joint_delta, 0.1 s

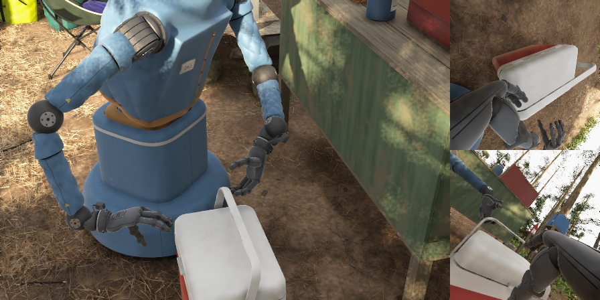R joints -18 58 -21 76 31 66 12, 359 -442 373, 65 33 -68, 62 29 73, 96, tips 16 -13 122, 29 102 125, 6 107 124, -18 107 121. L joints 50 5 -60 81 69 -53 105, 471 -189 443, -34 -94 3, -19 10 98, 65, tips 17 -6 123, 27 -87 125, 6 -87 125, -16 -87 121. Torso joints 23. Camera 1216 -1414 1458, -45 71 -54, 85 53 -2

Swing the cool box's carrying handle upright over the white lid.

R499501501501501500499500t500500500i501504498m500500500r500500500 L518480480479526485488501t500500500i500500499m500499500r500499500
